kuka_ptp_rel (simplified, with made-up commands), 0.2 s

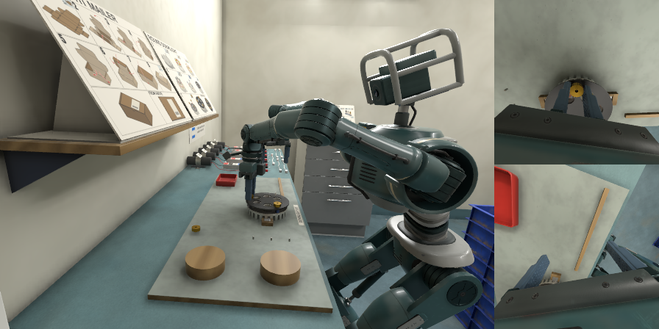R joints 137 56 -125 114 -65 85 110, 396 -259 132, 0 0 -100, -87 -50 0, 110. L joints 114 8 -114 80 -63 76 47, 485 4 74, 0 1 -100, -28 -96 -1, 24. Torso joints 250. Base. Camera 455 828 392, 5 -97 -25, -100 -6 3

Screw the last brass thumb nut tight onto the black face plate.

R: PTP_REL {A1 -0.10, A2 -0.04, A3 -0.04, A4 0.00, A5 -0.06, A6 -0.09, A7 0.02}
L: PTP_REL {A1 -1.41, A2 0.76, A3 1.80, A4 0.40, A5 -2.05, A6 0.72, A7 -22.62}
L: GRIP(14.5)
